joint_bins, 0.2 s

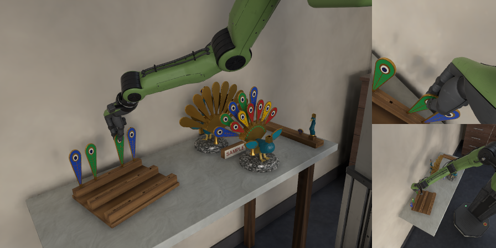R joints 4 38 68 -53 59, 442 -567 935, -2 -13 -99, 56 -82 9, 0, tips 15 38 124, 24 52 126, 6 53 125, -10 37 62. Torso joints 927. Base. Camera 405 357 1317, -19 -91 -37, -97 23 -6

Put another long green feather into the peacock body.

127 129 131 126 129 0 128 128 128 128 128 128 128 128 128 128 128 128 128 128 128 128
